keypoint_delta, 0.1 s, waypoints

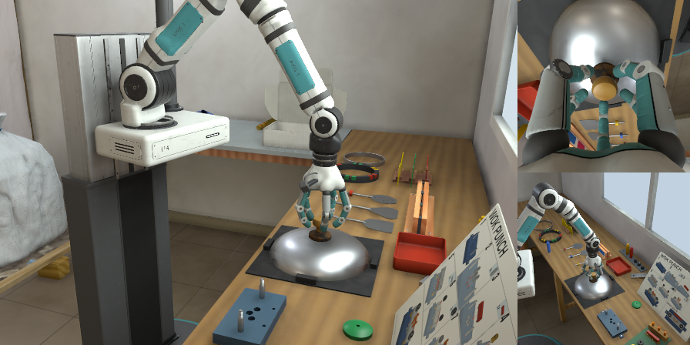R 162 479 1105, 0 100 0, -3 0 100, 57, tips 0 -36 147, 35 -11 147, 22 29 146, -22 30 147, -34 -11 147. Base. Camera 578, 0 31 95, 100 -1 0

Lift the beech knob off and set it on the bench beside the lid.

R500499500448501511550501488t500500500i501500500m500500500r500500500l499500500 B499500500
